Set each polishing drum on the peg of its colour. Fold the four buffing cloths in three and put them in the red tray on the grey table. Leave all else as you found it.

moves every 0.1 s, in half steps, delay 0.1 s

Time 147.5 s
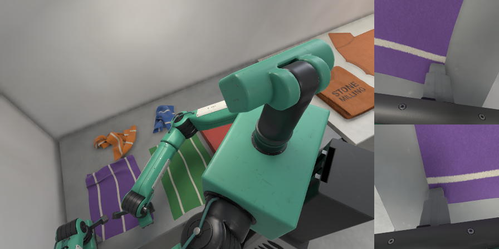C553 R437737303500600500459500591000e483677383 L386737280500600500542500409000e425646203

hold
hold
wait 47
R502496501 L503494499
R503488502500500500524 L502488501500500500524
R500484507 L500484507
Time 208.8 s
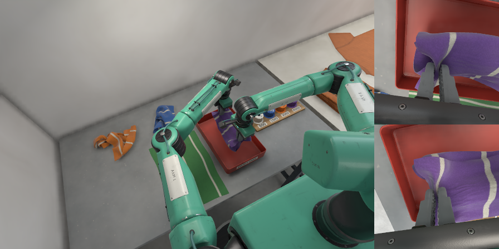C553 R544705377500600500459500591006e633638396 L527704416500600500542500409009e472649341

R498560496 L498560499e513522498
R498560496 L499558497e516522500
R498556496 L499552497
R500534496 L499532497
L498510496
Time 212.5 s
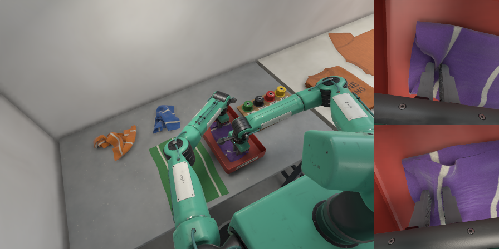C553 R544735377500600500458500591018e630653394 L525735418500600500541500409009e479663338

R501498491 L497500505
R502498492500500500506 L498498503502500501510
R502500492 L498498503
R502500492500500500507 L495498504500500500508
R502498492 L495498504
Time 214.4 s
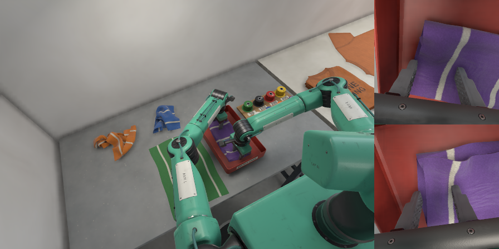C553 R545735373500600500458500591043e631653394 L524735421500600500541500409056e483662339

hold
hold
R498468499 L499460497500500500497
R498438499 L498420496e475460506
R499426497 L488404493
R498428496 L478412487501500498493
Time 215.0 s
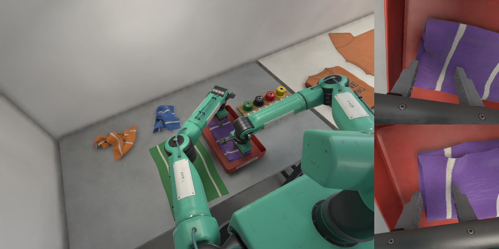C553 R545729374499600500458500591043e632650394 L523727421500600500541500409053e479658340

R492428498501500498500 L456426480
R485430498501500498496e488462509 L437440473500500500494
R478432498e480460509 L427448470
R474438501 L432452470
R484462500 L457470479
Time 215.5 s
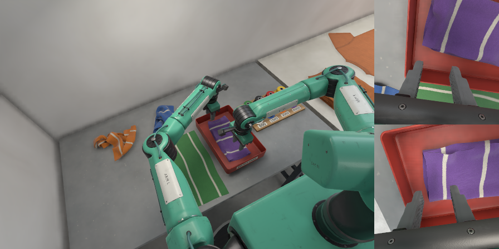C553 R542710374500600500458500591039e630640396 L511708416500600501541501409040e461650336

R495486497
hold
hold
hold
L498498496
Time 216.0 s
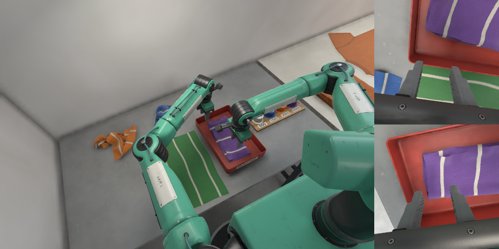C553 R540705374500600500458500591039e628638397 L506705414500600500541500409040e456649334

hold
L497498498
hold
hold
hold
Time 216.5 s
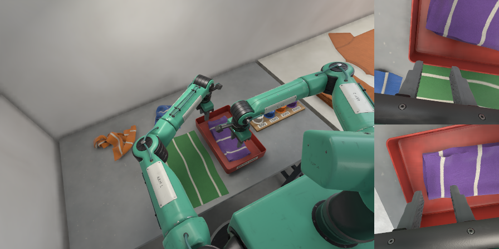C553 R540705374500600500458500591039e628638397 L505705414500600500541500409040e456649334

R485498498 L479498488
R468498499 L455500477
R450498498 L428502468
R440498499 L414504464e437500462
R436498501 L409504461e436498459
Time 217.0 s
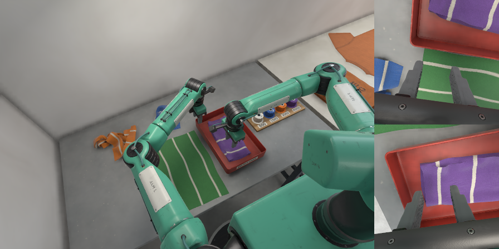C553 R532705374500600500458500591039e622638398 L494705409500600500541500409040e448650330

R439498505 L410502459e437502453
R442500511 L410502459e440502449
R445502518 L412502460
R447504526 L411504462
R450506535 L411504462
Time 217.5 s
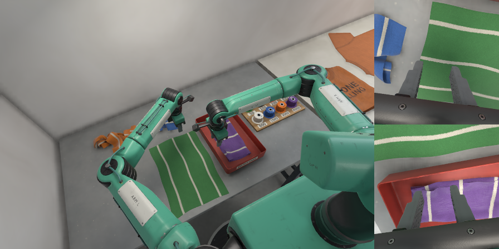C553 R516706378500600500458500591039e606639398 L470707399500600500541500409040e431650316

R455506540 L410504459
R460506543 L412506460
R461508542 L413514461e465498453
R460508543 L419526465e470498456
R460508543 L434548474
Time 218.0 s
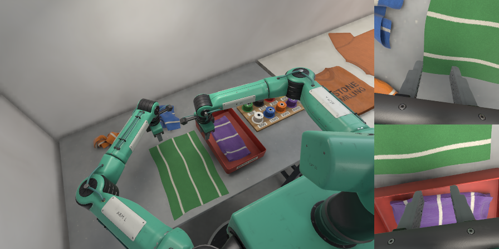C553 R504708389500600500458500591039e596641396 L445710388500600500541500409040e418650301

R461508544 L452568483
R461510544 L471564490
R462514543 L483544494
R467522539 L493520496
R472532534 L499504497
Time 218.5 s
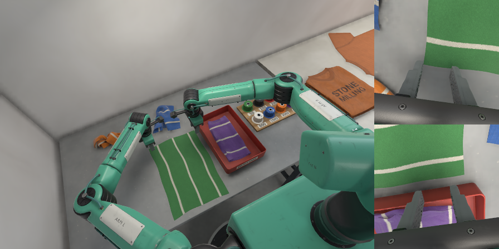C553 R492712402500600500458500591039e585642393 L435725385500600500541500409040e416655294

R482544526
R489552519
R494544510
R497528505
R499512502
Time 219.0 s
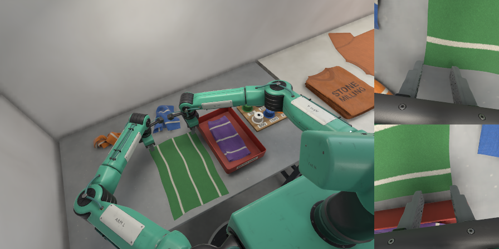C553 R488724407500600500459500591039e577649389 L434725385500600500541500409040e416655294

R503502499
L503498499
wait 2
R503498499
R504498500 L505498499
R506498501 L507496500
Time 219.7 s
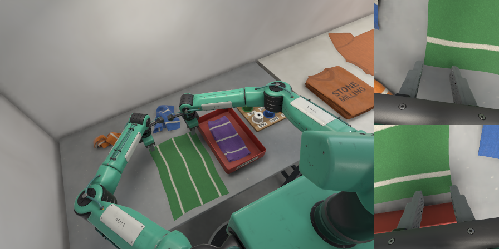C553 R488725408500600500458500591039e576650389 L434725385500600500541500409040e416655294

L506496501
hold
hold
hold
R503516499 L502516497
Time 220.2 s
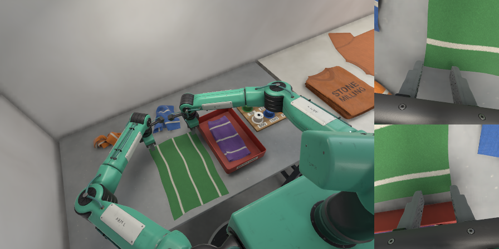C553 R488725408500600500458500591039e577650389 L435725385500600500541500409040e416655295

R503532499 L503534495
R503542499 L501542494
R502538501 L500538496
R503530499 L503530495
R503520499 L504520498
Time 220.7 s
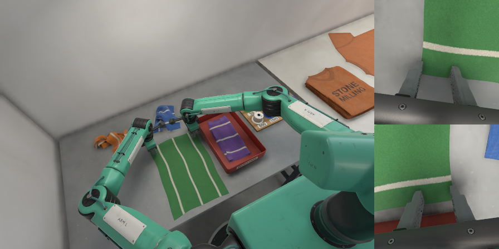C553 R488734408500600500458500591039e575654387 L435734384500600500541500409040e417659294

R503512499 L503512499
R503506499 L504508498
hold
R504500498
hold
R503500499
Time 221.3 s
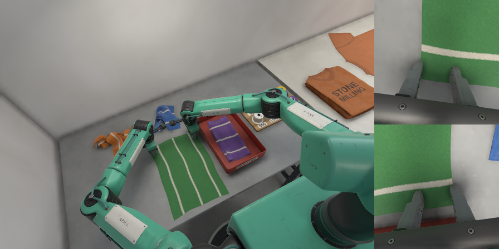C553 R488737408500600500458500591039e575656386 L435737384500600500541500409040e418661295

hold
hold
R503502499
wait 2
R503502499500500500491 L501502498500500500490
L503502499500500500490
hold
L501502498500500500503
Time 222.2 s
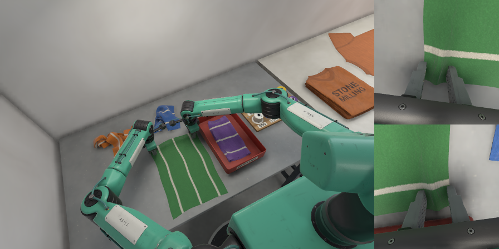C553 R488737408500600500458500591031e575656386 L435737384500600500541500409030e418661295

R503502499500500500494 L501502498500500500495
hold
hold
hold
R503502499500500500493 L501502498500500500493
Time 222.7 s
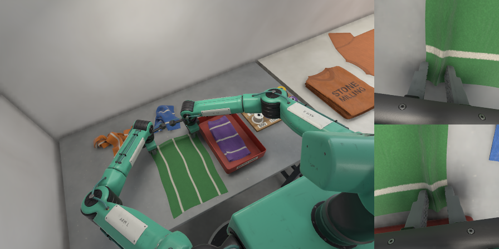C553 R488737408500600500458500591025e575656386 L435737384500600500541500409025e418661295

hold
R503502499500500500493 L502502497499500502493
hold
L501502498500500500500
R504502498500500500496 L501502498500500500496
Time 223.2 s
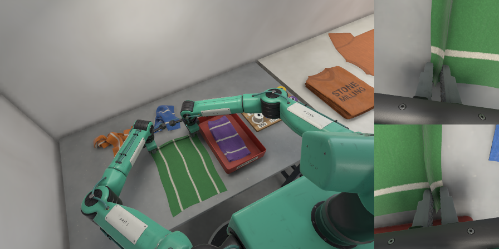C553 R488737408500600500458500591011e574656386 L435737384500600500541500409012e418661295

hold
R503502499500500500503
R503502499500500500495 L501502498500500500495
hold
hold
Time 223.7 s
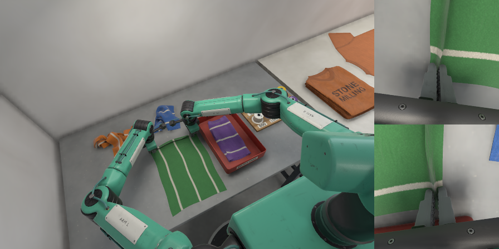C553 R488737408500600500458500591002e574656386 L435737384500600500541500409002e418661295

hold
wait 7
R506490494 L504490493
R507478488 L506478487
R510468483 L509466482
R513462478 L512462477e486478489
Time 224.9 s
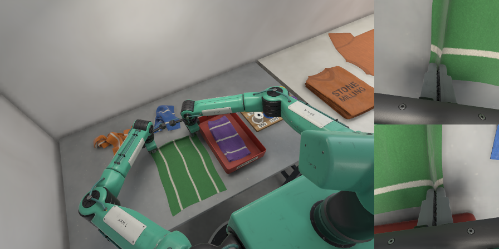C553 R489733406500600500458500591002e577654388 L436733382500600500541500409002e416660293

R518460471 L515460472e484480483
R519462465 L516460465e485486479
R520464459 L519464458e483488474
R522468452 L522468452
R527474448 L525474447
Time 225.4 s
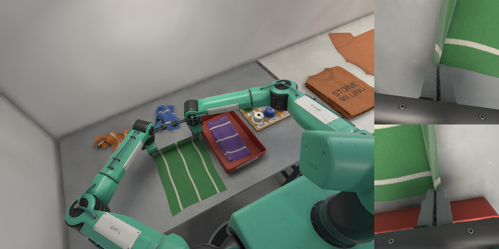C553 R493724398500600500458499591002e582650391 L440724374500600500541500409002e412655287

R529482445 L527482444
R528494442 L528494442
R528504442 L525504443
R527514444 L523514446
R524522449 L523520451
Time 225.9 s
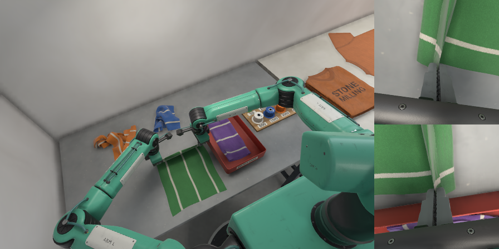C553 R499722383500600500458500591002e589648393 L446722359500600500541500409002e408654276

R521528457 L521526457
R520530463 L518530462
R516530470 L514530469
R513530475 L513528475e500506493
R511528481 L509526482
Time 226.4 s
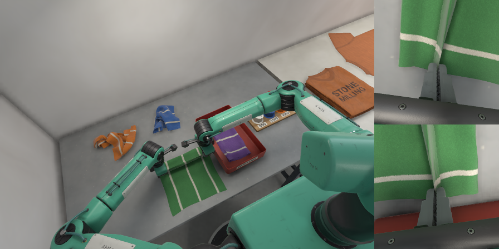C553 R504730372500600500458500591002e591653393 L451730349500600500541500409002e407657269

R508522486 L507522488
R506512494 L507512492
R504504498
hold
hold
R503498499500500500540 L500498500500500500540
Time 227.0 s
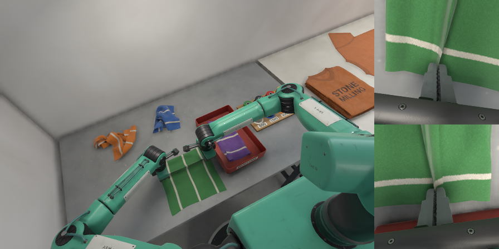C553 R505735370500600500458500591002e591656392 L452734346500600500541500409002e407658268

R503498499500500500540 L500498500500500500540
R503498499500500500540 L503498499500500500540
R503498499499500502520 L503498499500500500526
L503498499
hold
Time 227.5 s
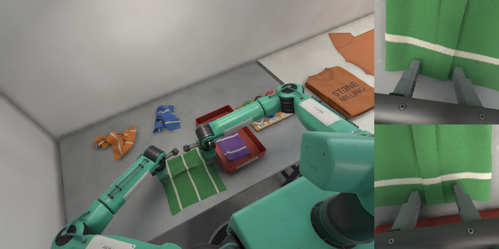C553 R505735370500600500458500591050e592656392 L452734347501600500541499409050e407658268

R501498498
hold
hold
hold
R504502493502500501500 L505500489503500502500
R507504488504500500500 L507504481
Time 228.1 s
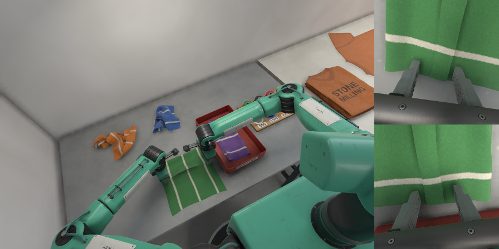C553 R505735370500600500458500591050e592656392 L452734347500600500541500409050e407658268

R509506485504500500500 L507506481503500502500
R508508486503500502500 L507508485
R505506491 L505506491502500501500
R505502496 L505502496
R504502493 L504500493
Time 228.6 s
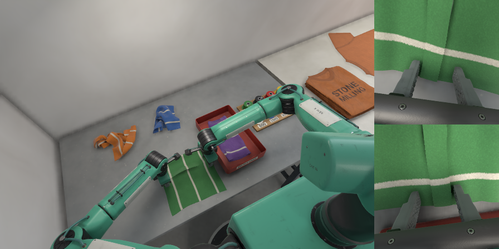C553 R506736367499600503458497591050e592657392 L453736343499600503541503409050e406659265

R505500491 L505500491
R505500491 L505498491
R507498492498500499500 L505496491498500499500
R506494494497500498500 L504492493497500498500
R503490495496500500500e497494501 L505488496496500500500
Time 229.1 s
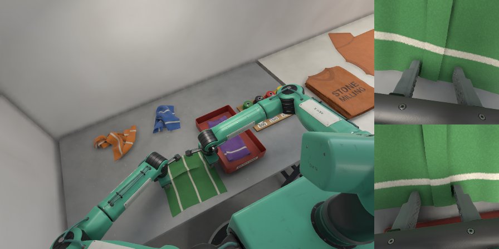C553 R507736366500600501458499591050e592657392 L454736341500600502541501409050e406659264

R503486495492500498500e496490502 L505486496492500498500
R504484493490500497500 L506486494489500495500
R503488495492500498500 L503490495
hold
hold
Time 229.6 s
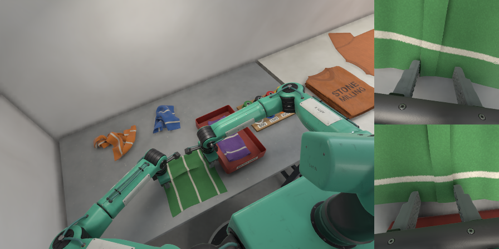C553 R507733365502600495458505591050e592656392 L454734340502600495541495409050e406658265

hold
R502502501491500495503 L502500501490500497503
R501502503484500492505 L502500504482500491505
R501502503480500490500 L502500504480500490500
R504500498478500489503 L504500498479500492503
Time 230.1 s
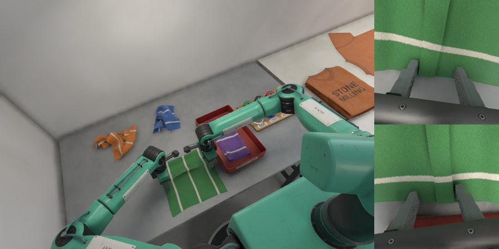C553 R507734365506599487459514590055e592657392 L454734341506599487541485410055e407659268

R506496490476500490500 L505494491477500491500
R507490488476500490500 L507490488477500488500
R507488488480500490500 L507488488478500489500
R506486490484500492500 L505484489481500493500
R506482490487500494500 L506482490486500496500
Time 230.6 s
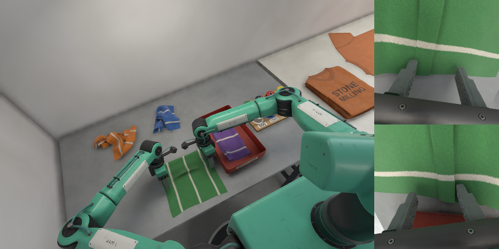C553 R508732363515593467461536585058e590660391 L455732338516593467538464415058e408660274

R509482489489500495503 L507482488490500497503
R508484486 L508484486
R509486485 L508486484498500499500e497490498
R510488480 L510488480
R513492478 L512490477502500501500
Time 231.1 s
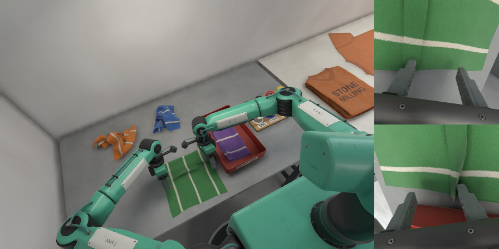C553 R510728360517591461462542582061e590659391 L456728335518591461538458418061e408658274

R515496472506500501500 L517496473505500503500
R517498468511500505500 L517498468511500505500
R520500463518500509500 L517500464518500509500
R519502460522500511495 L518500459522500511496
R516498463520500510500 L517498464518500509500
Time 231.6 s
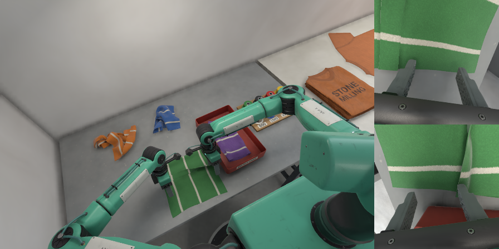C553 R514728350512595473460530587059e594658392 L461728326512596473540471413057e405657264

R511492467516500508490 L513492468515500507493
R512490461516500508500 L512488465517500506500
R515488453520500510493 L514486457521500508493
R514484446522500511500 L517484449522500511500
R514484446520500510497 L516484451522500511497
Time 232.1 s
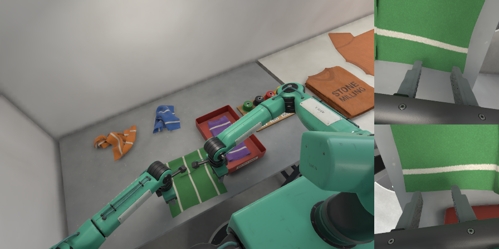C553 R517726338504599491459510590042e591656392 L464725315504599491541490409043e403653251

R512488458516500508500 L513488463516500508500
R509490473512500507500 L510492476511500505500
R506494487 L506496487
hold
L503498499
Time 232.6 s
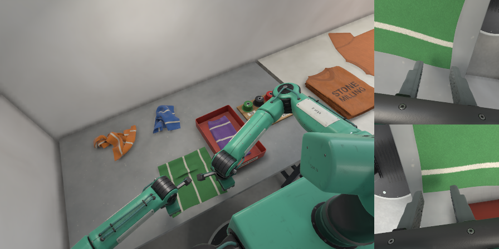C553 R519724332499600500458500591039e588655391 L466724309500600500541500409040e402652244

hold
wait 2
R503500499
R501500498501500498500
hold
hold
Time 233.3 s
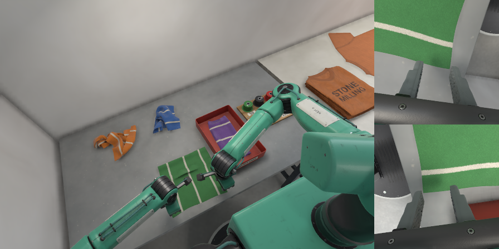C553 R519724332500600500458500591039e587655391 L466724309500600500541500409040e402652244

hold
R496498519 L496498519
R490498540 L488498539
R480500563 L479498562e501500540
R474500578 L473498575
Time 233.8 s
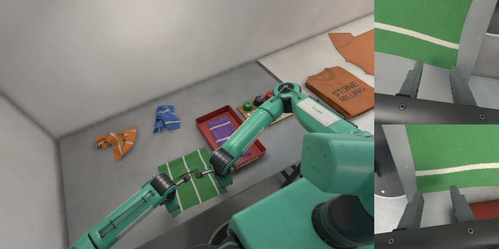C553 R517724336500600500458500591039e589654392 L464724313500600500541500409040e402652246

R471498583 L472498581
R471498583 L472496581
R471496583 L471496583
R471498583 L471496583
R471498583 L472498581
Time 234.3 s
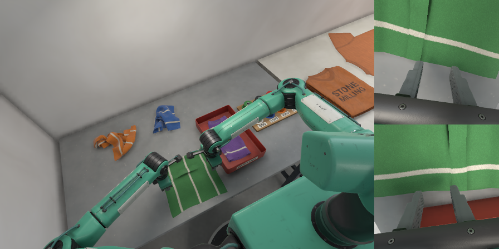C553 R509724358500600500458500591039e592650394 L456724335501600499541499409040e404654260

R471498583 L472498581e512502557
R472500581 L472500581e514500558
R474504578 L473502575
R484514553 L483514551
R493524524 L493526524
